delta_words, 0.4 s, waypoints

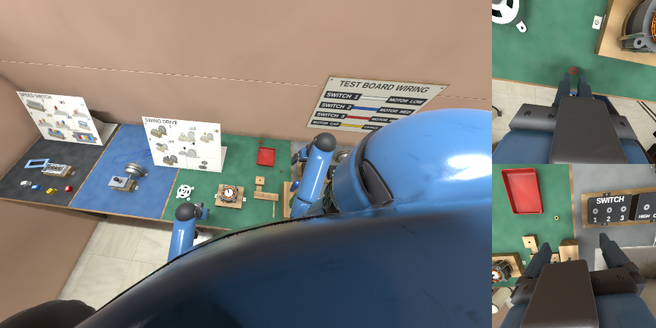R 279 692 395, 0 98 21, 100 0 -2, 94. L -211 829 182, 3 98 21, 99 0 -12, 18. Base. Camera 1740, 0 87 49, 100 0 0

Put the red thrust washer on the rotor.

R away 1 L right 1 down 54 away 12 tipaway 0 open 17 B500500500
